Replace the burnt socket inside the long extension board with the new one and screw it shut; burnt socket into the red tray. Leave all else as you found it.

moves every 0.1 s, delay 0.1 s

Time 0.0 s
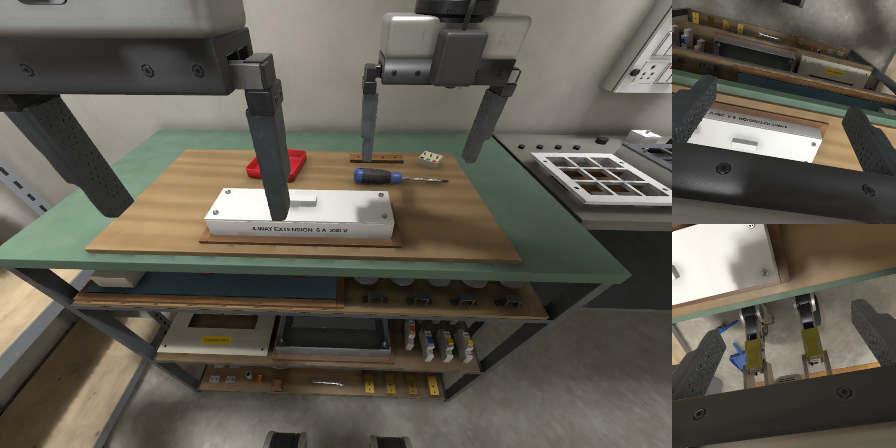C544 R525536318500600500600500497110e589494287 L475529286500600500400500503110e405488280 E502543

hold
R500498500 L500498500
R500493500e500493500 L500493500e500493500
R500486500e500486500 L500487500e500486500
R500480500e500481500 L500481500e500481500
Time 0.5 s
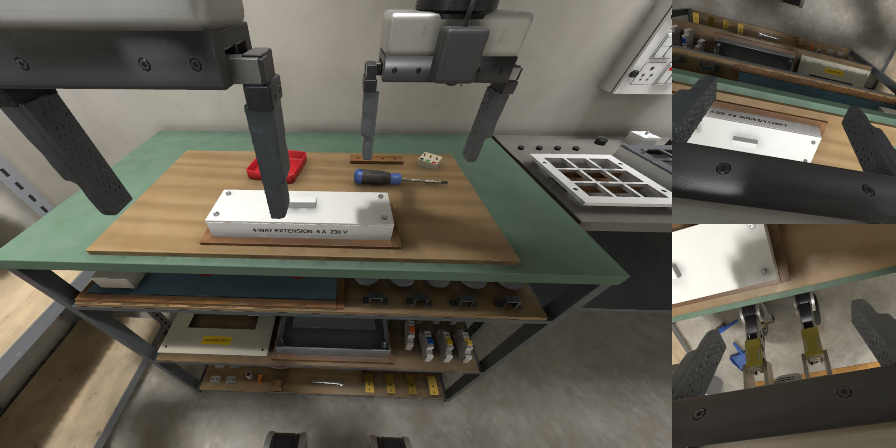C544 R525536318500600500600500497110e589493286 L475529286500600500400500503110e405487280 E502543

R500476500e499479500 L500476500e501479500
R500476500e499478500 L500475500e501478500
R500477500e500478500 L500477500e500478500
R500479500e500478500 L500479500e500478500
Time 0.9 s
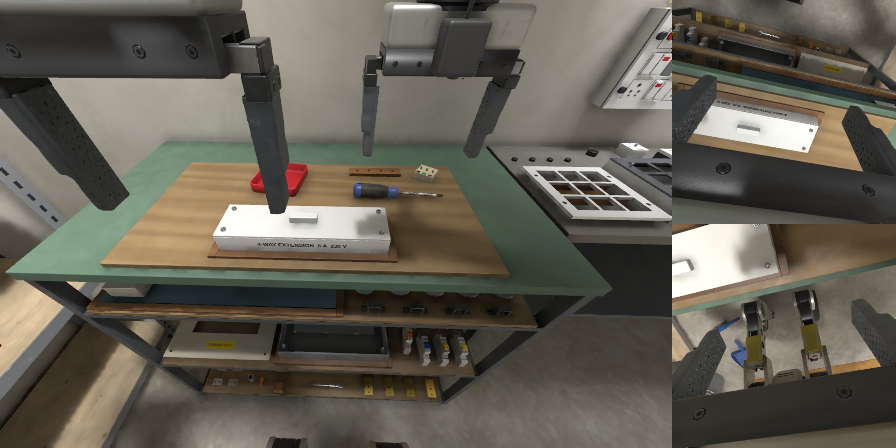C544 R525534318500600500600500497110e588493286 L475528286500600500400500504110e405487280 E502543

R500478500e500478500 L500478500e500478500
R500479500e500478500 L500478500e500478500
R500478500e500478500 L500478500e500478500
R500479500e500479500 L500479500e500479500
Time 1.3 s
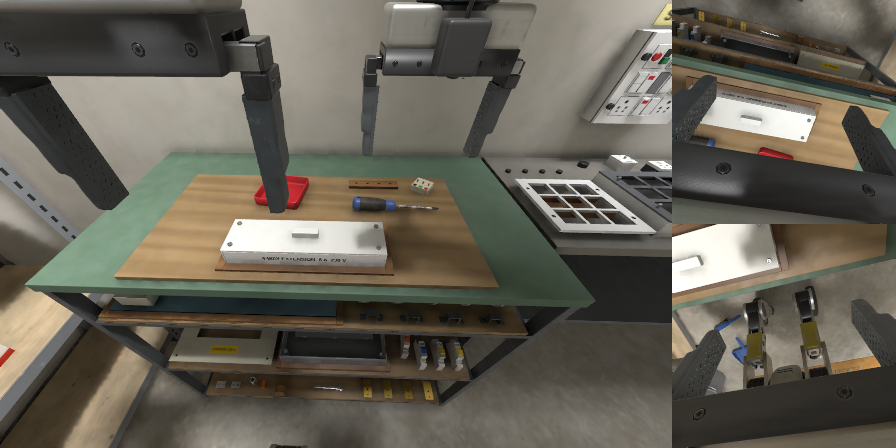C544 R525535318500600500600500497110e588493286 L475528286500600500400500503110e405487280 E502543

R500479500e500479500 L500479500e500479500
R500479500e500479500 L500479500e500479500
R500480500e500479500 L500480500e500479500
R500481500e501480500 L500481500e500480500
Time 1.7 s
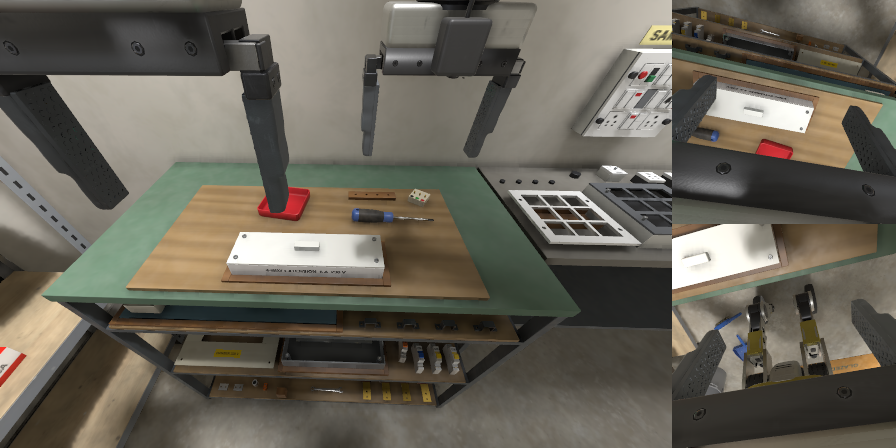C544 R525534318500600500600500497110e588493286 L475528286500600500400500503110e405487280 E502543

R500485500e501481501 L500485500e499481501
R500491500e501487501 L500491500e499486501
hold
hold
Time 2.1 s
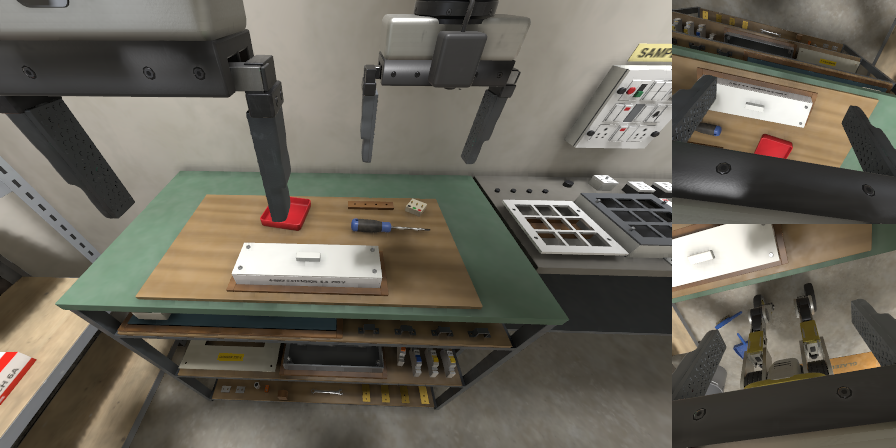C544 R525537318500600500600500497110e589494287 L475530286500600500400500503110e405488280 E502543

hold
hold
hold
E499504
E496516
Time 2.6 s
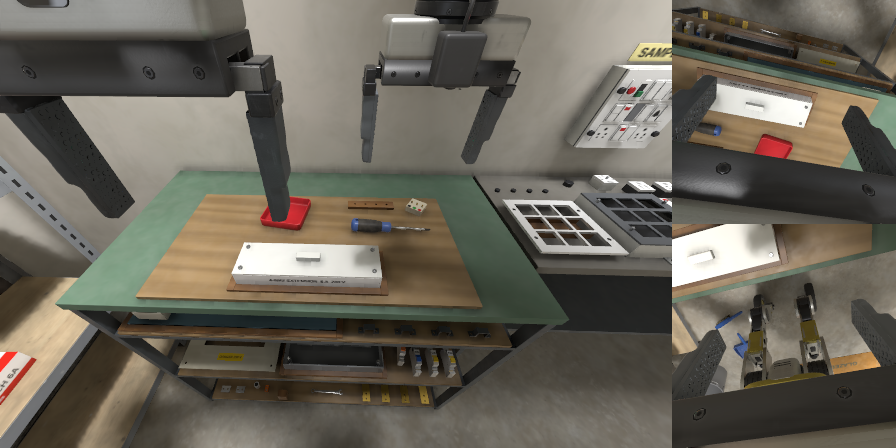C544 R525536318500600500600500497110e589494287 L475529286500600500400500503110e405488280 E502543

E493529
E492530
hold
hold
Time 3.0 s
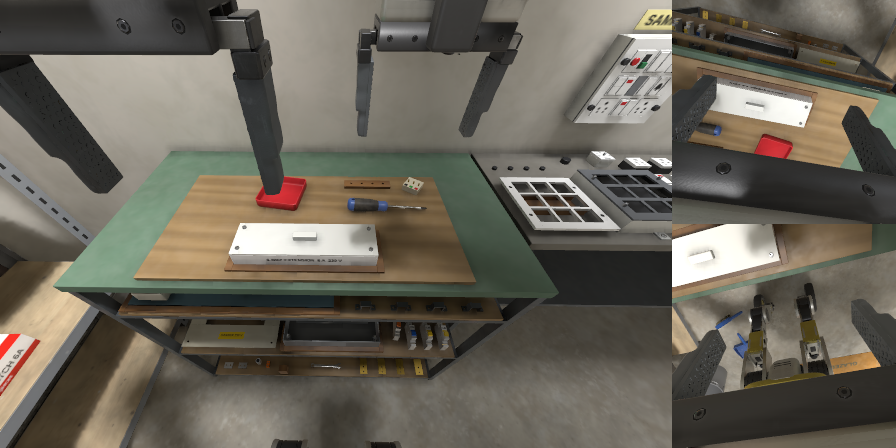C550 R523534320500600500600500499110e587492290 L474527287500600500400500501110e403486279 E500549

hold
hold
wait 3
B502500505
B508500519
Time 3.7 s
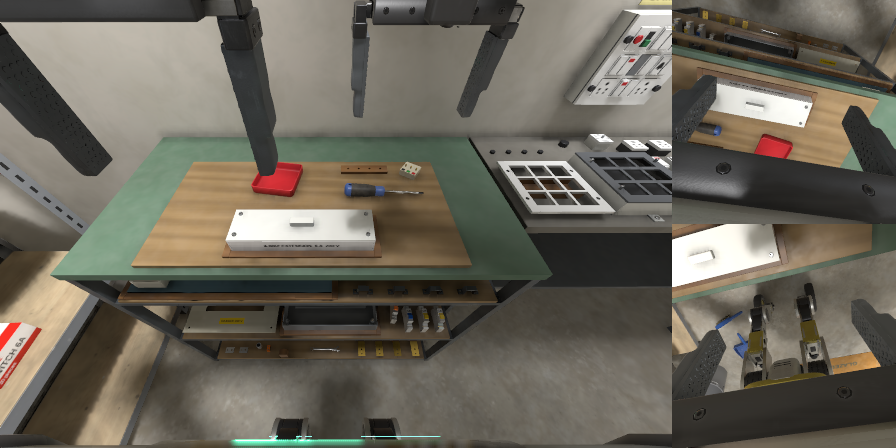C551 R522534321500600500600500500110e587491291 L474527287500600500400500500110e403485279 E500550

B515500537
B521501550
B523501553
R499500500 L499500500 B520501546
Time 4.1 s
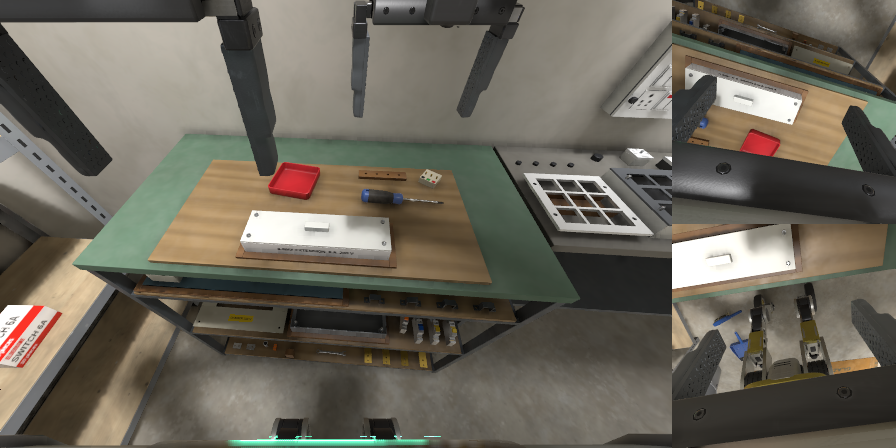C551 R522534321500600500600500500110e585491294 L474527287500600500400500500110e402485278 E500550

B513501531
hold
R501499499
R502499499
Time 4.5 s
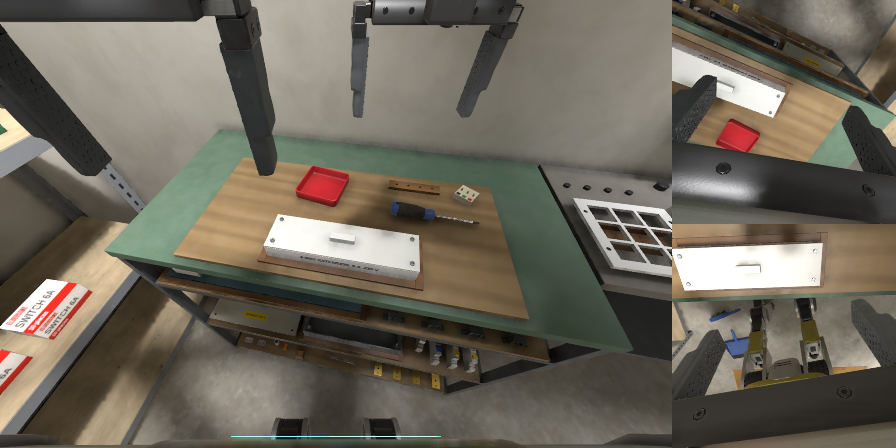C551 R522534320500600500600500500110e587491290 L474527287500600500400500500110e403485278 E500550

hold
L500500501
hold
hold
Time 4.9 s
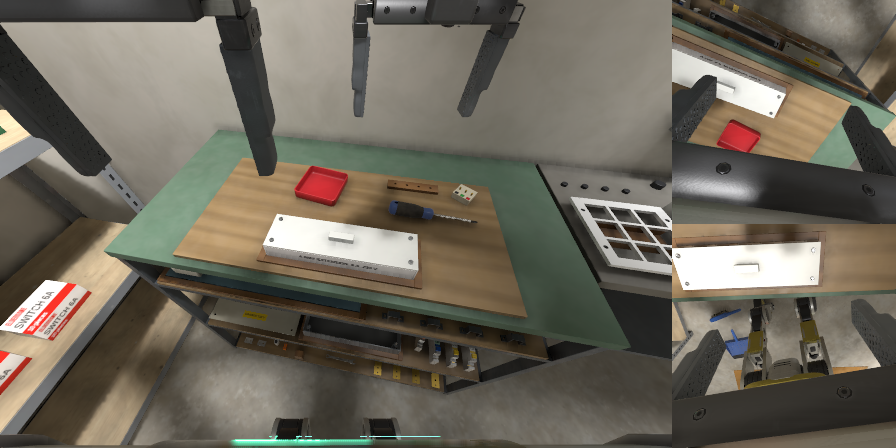C551 R522534321500600500600500500110e587491291 L474527287500600500400500500110e403485279 E500550

hold
L501501500
L503502501499497498500
L507505503497494494500
L512508504496490491500e495512507
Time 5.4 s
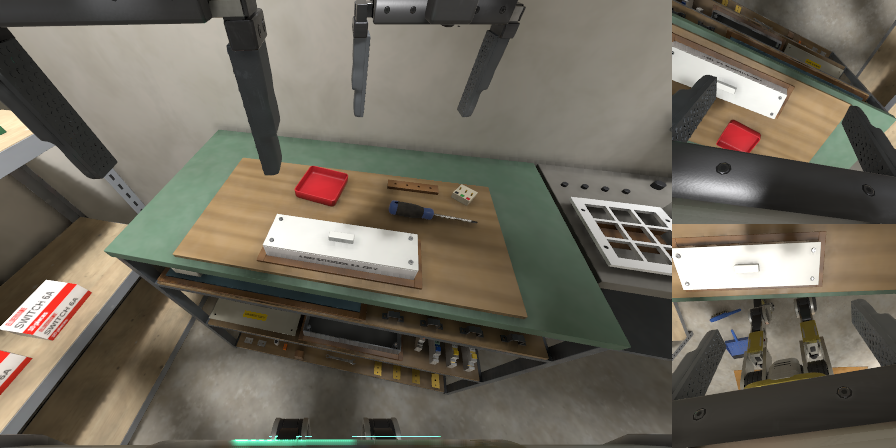C551 R522534321500600500600500500110e587491291 L475528287504600498400504496110e403486279 E500550

L517511505494486488500e495516510
L522513507492482485500e494520510
L525514508489478483500e492524510
L528514510486474481500e491529511
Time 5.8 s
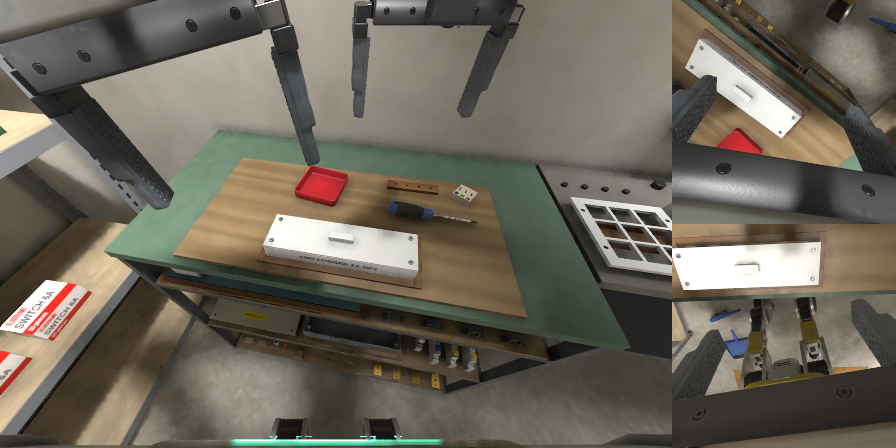C551 R522534321500600500600500500110e587491291 L484533290526596490408522469110e400495284 E500550

L530512512482471480500e490531510
L531511514478468479500e490533508
L530510517475465479500e489535505
L527509520472464479500e488540503
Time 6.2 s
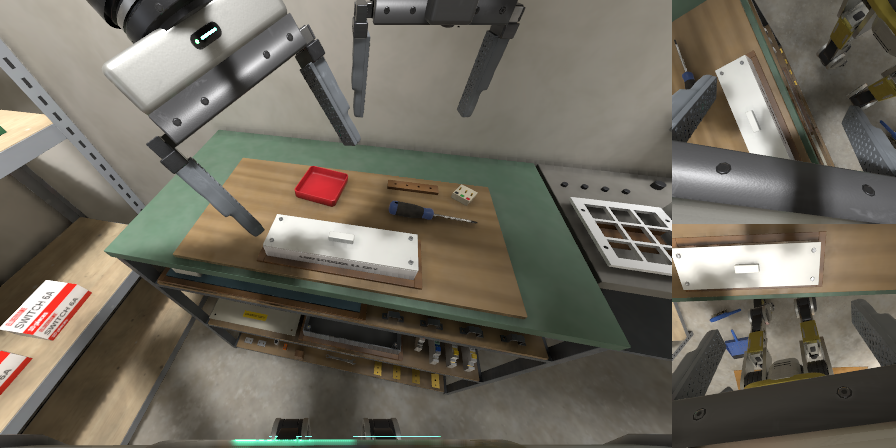C551 R522534321500600500600500500110e587491291 L497539296560578483442527423110e396509287 E500550

L524508524468464478500e488541500
L520508527465463478500e488539496
L514509529463464479500e489537493
Re500501500 L509509530461466478500e489538490
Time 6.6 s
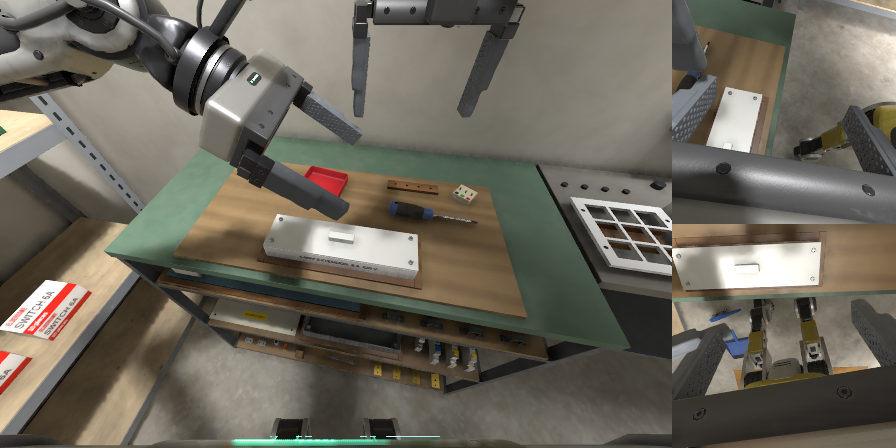C551 R522534321500600500600500500110e587491291 L506542307588547491496490401110e391526286 E500550

L503510532460467477500e491537488
L498512532459469478500e492533487
L493514530460472478500e493529486
L488517529462474478500e492526484
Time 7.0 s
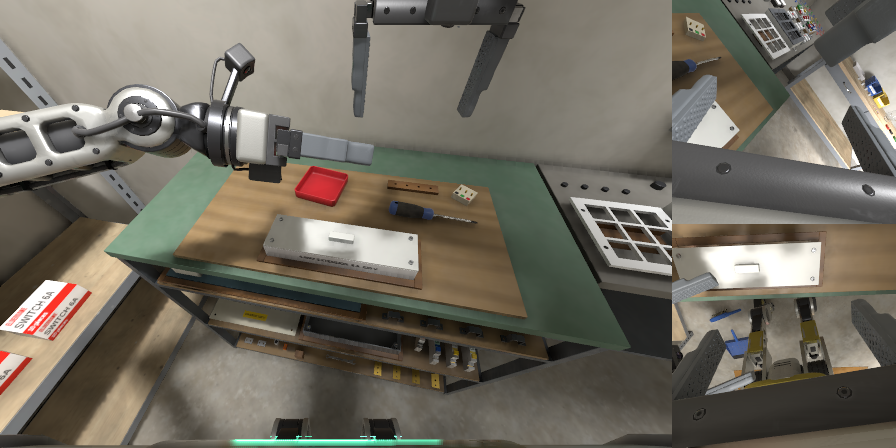C551 R522534321500600500600500500110e587491291 L506547321597518516523432431110e387540281 E500550

L485518526465476478500e494524484
L483519523468478480500
L482520520472481482500
L482520517476483484500e497514488
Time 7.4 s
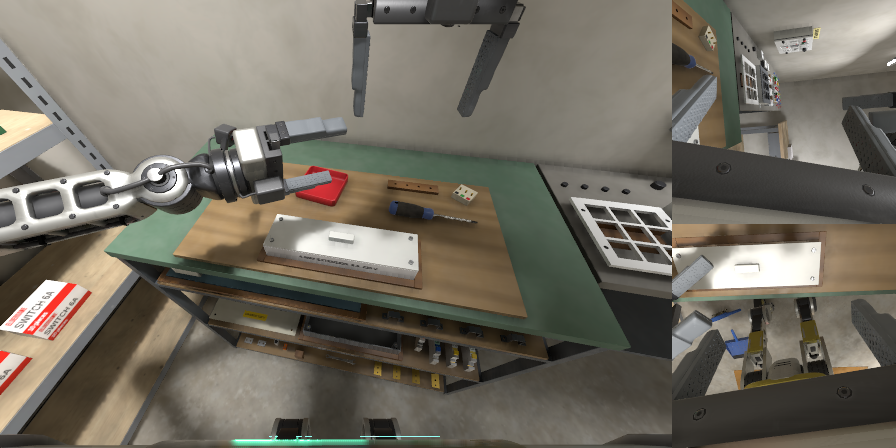C551 R522534321500600500600500500110e587491291 L499556331591503542513403479110e385549274 E500550

L483518513481486487500e497510490
L487513508486489489500e498508492
L490510505490493492500e499505494
L494506503495496496500e499501497
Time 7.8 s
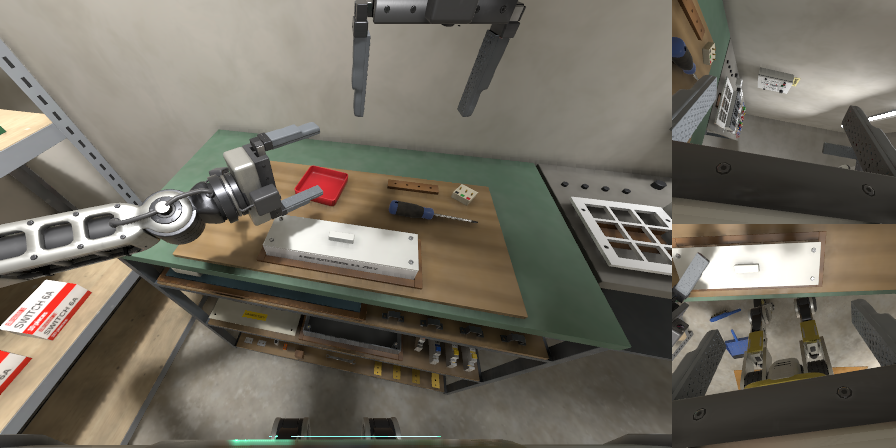C551 R522534321500600500600500500110e587491291 L493562335583500556497400503110e384553271 E500550

Le499500499
hold
hold
R502506503500501500497
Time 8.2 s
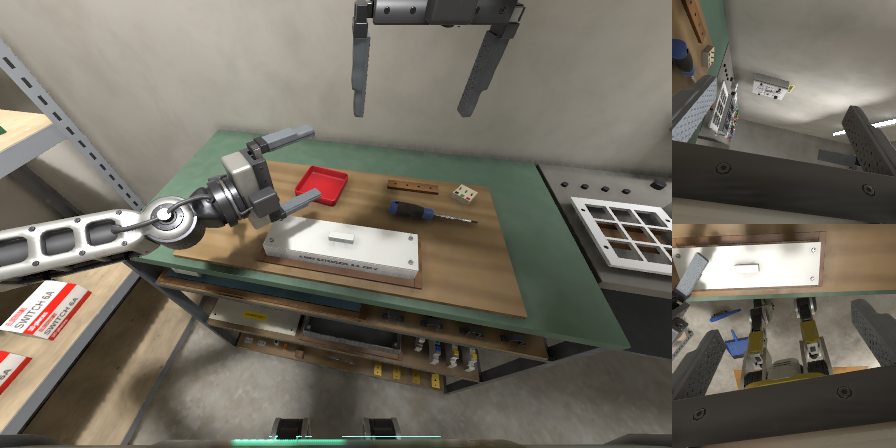C551 R522534321500600500600500500110e587491291 L492563335582500558497400504110e384553270 E500550

R505513508500503500489
R509525515500506500500
R511534521500508500491
R513540523500510500500
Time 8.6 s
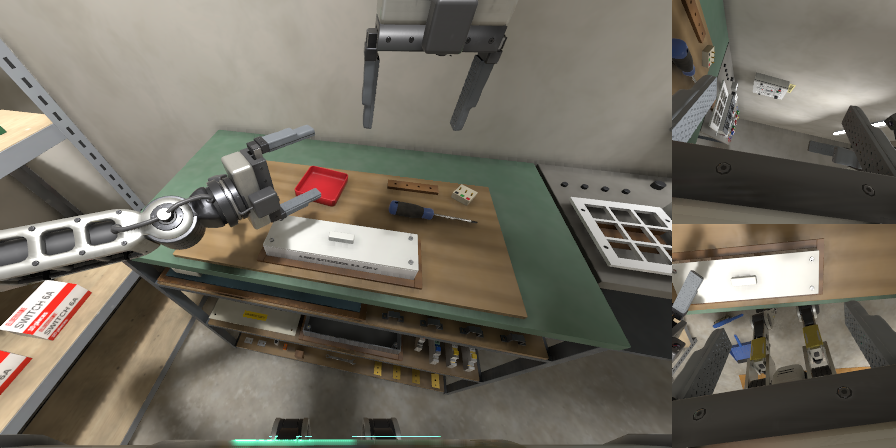C551 R525544326500600500600500492090e589496293 L492563335582500558497400504110e384553271 E500550

R514541525500510500491e505517506
R515541525500510500500
R514541525501510500491
R514542525501510500500
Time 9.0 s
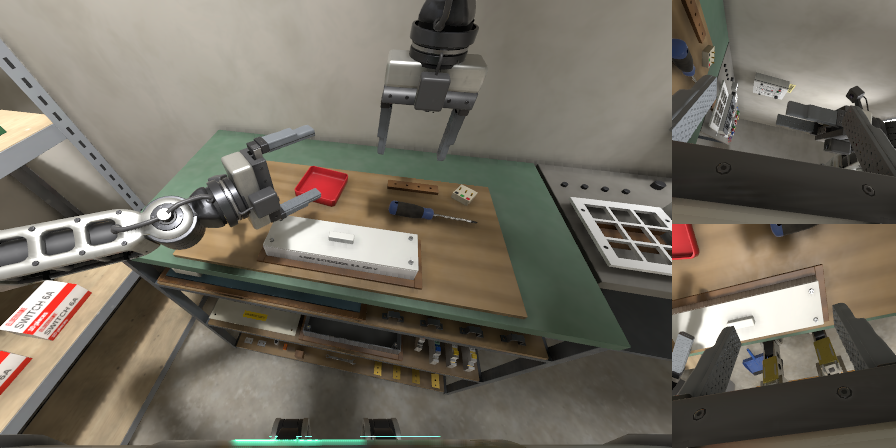C551 R532562337500600500597500477072e591505296 L492563335582500558497400504110e384553270 E500550

R514542525500510500491
R514540524500509500500
R513537522500509500500
R509528516501507500500
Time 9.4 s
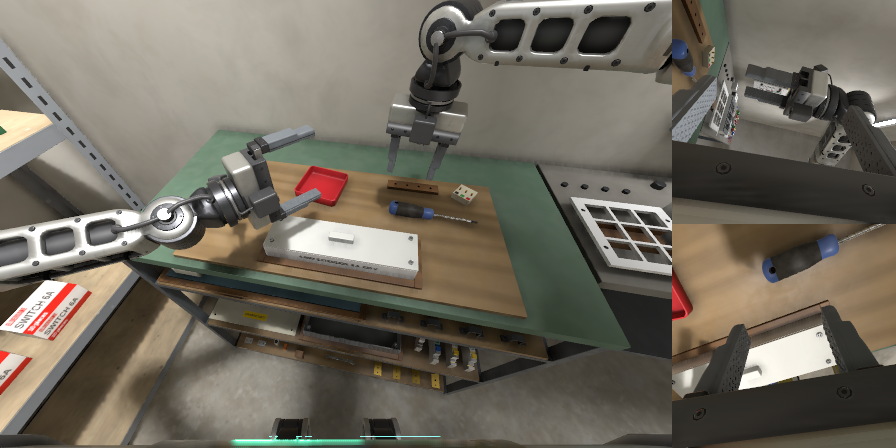C551 R538579347500600499593500463063e590514299 L492563335582500558497400504110e384553270 E500550

R505517510501507500500
R503507505500520500500e497499501
R501502502500536500497
R500499500501544500500
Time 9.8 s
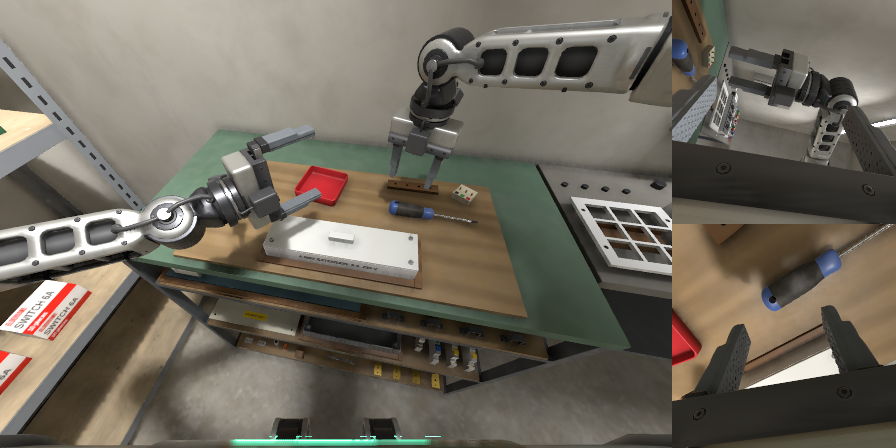C551 R539584350500600500577500436060e589515300 L492562335582500558497400504110e384553271 E500550

R499500499500545500500
R500500500500546500500
R500500500500546500500
R500499500500545500500e497492500
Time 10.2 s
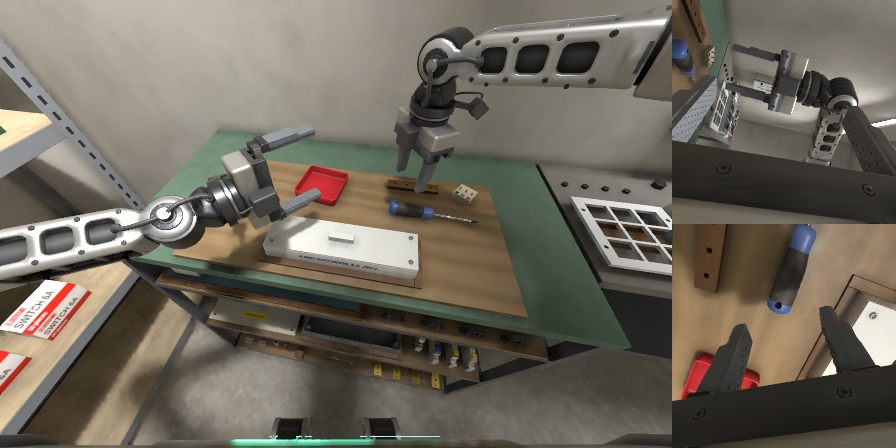C551 R539584350500600500520500402060e589514300 L492562335582500558497400504110e384553271 E500550

R500500500500542500500
R500500500500527500500
hold
hold
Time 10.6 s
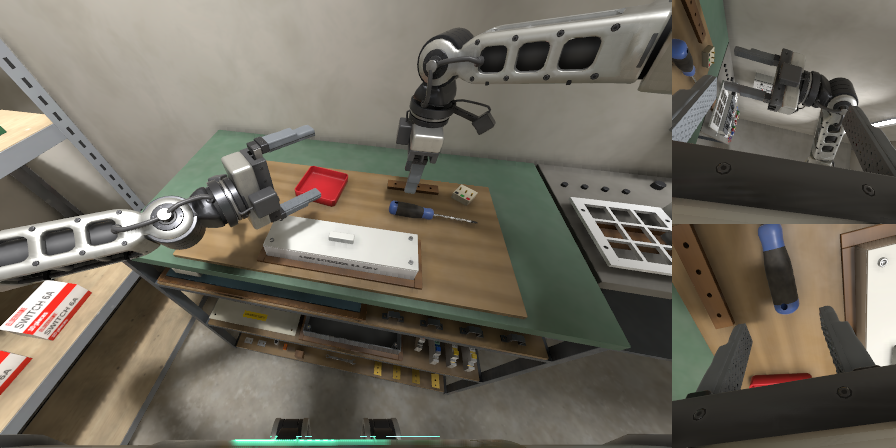C551 R539584350500600500480500402060e588512300 L492563335582500558497400504110e384553270 E500550

hold
R500507500 L500500500500500500460
R500517500500500500497 L500500500500500500460
R500532500 L500500501500500500460
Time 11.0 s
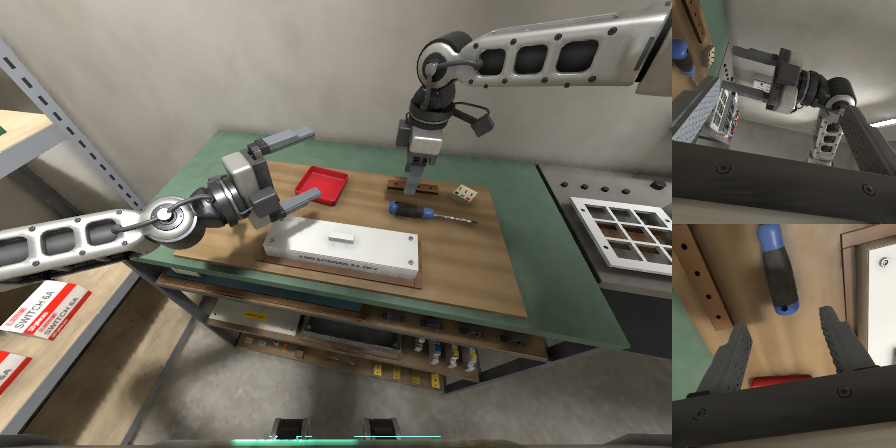C551 R539587350500600500480500402057e588514300 L492563335582500558497400504074e384553271 E500550

R500542501 L500500501500500500460
R500543500 L500500500500500500467
R500536500
R501525500
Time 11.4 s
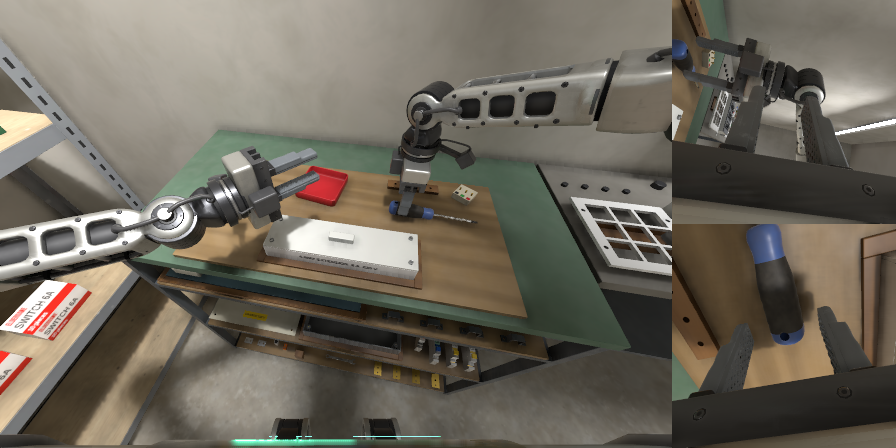C551 R539604350500600500480500402057e586523302 L492563335582500558497400504033e384553270 E500550

R500516500
R500508500
hold
hold
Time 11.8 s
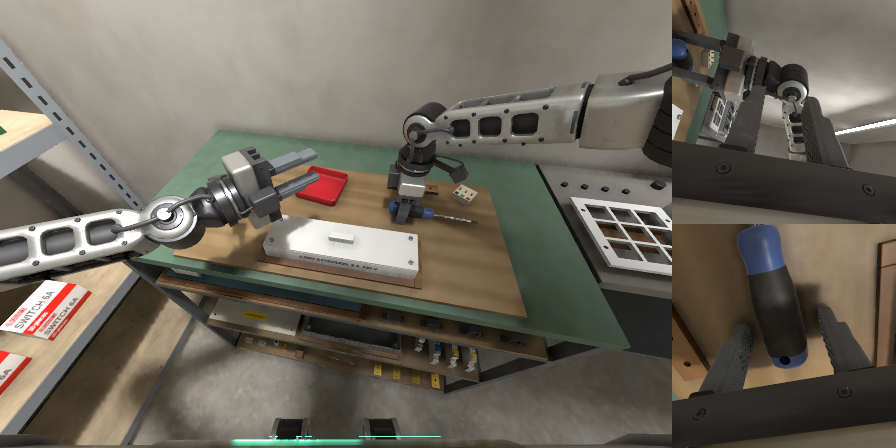C551 R539609350500600500480500402057e586525303 L492563335582500558497400504033e384553270 E500550

R500499500500499500460
R500499500500499500460
R499499500500500500460
R500500500500500500490
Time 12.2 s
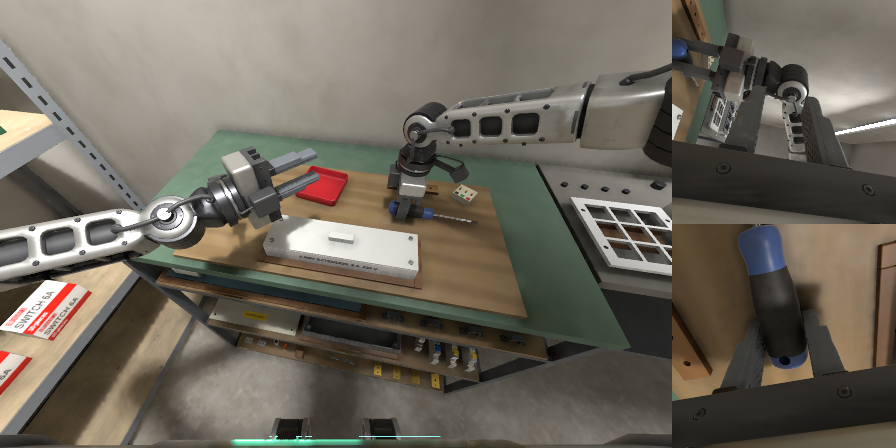C551 R539609350500600500481500402032e586525303 L492563335582500558497400504033e384553270 E500550

R500500500500500500490
R500500500500500500490
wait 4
R500491500
R500480500
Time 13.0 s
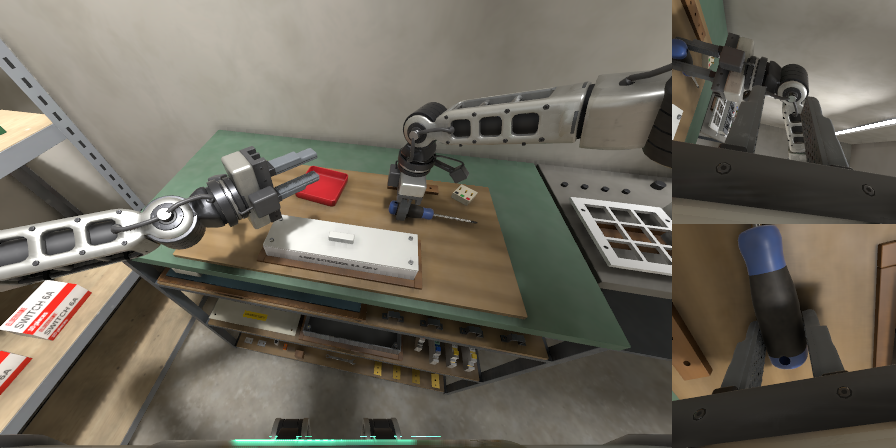C551 R539609350500600500481500402032e586524302 L492563335582500558497400504033e384553270 E500550

R499465500
R498454498e503473495
R493449492500499499500
R487451484500496499500
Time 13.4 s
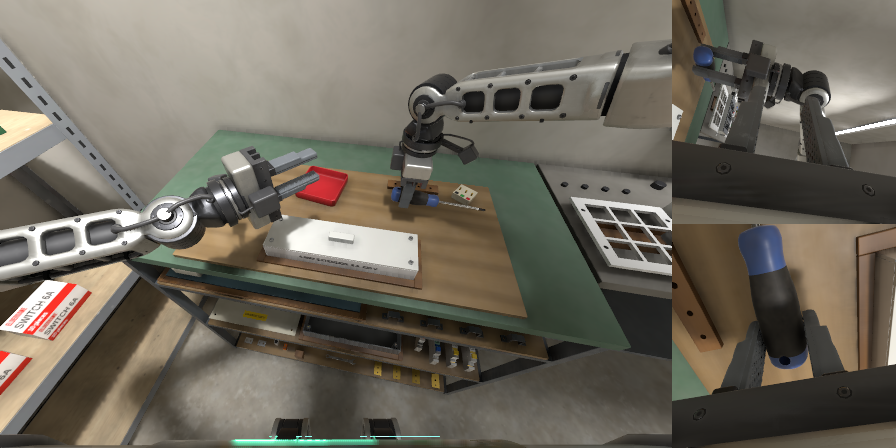C551 R539592350500600500481500402032e588514300 L492563335582500558497400504033e384553270 E500550

R480459476500489500500
R475468470500484500500
R470475465499482500500
R467479462499481500500
